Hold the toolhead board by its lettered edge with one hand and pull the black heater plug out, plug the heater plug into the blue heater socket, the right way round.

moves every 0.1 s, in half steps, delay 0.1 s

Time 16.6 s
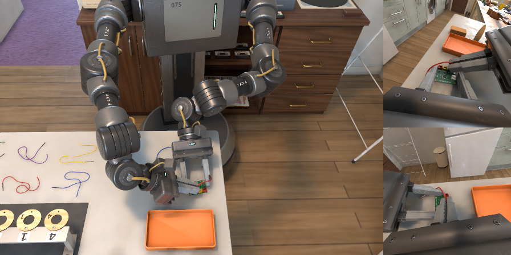C546 R509686369581557515520498402004e442634424 L509690372514552416401500483049e564659455

R502506496
R502504496
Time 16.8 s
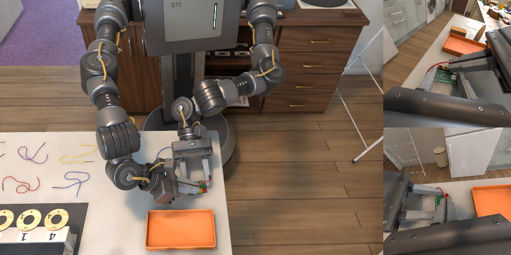C546 R509686369580558515520498402004e442634424 L509690372514552416401500483049e564659455

R502502496
R502500496 L502526501
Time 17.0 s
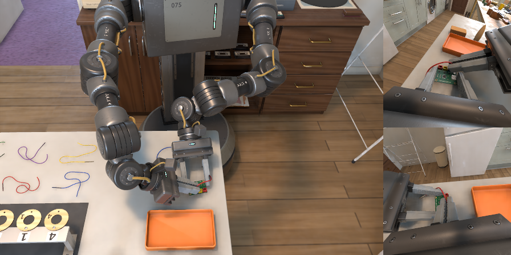C546 R509686369580558515520498402004e442634424 L509690372514552416401500483049e564659455

hold
hold
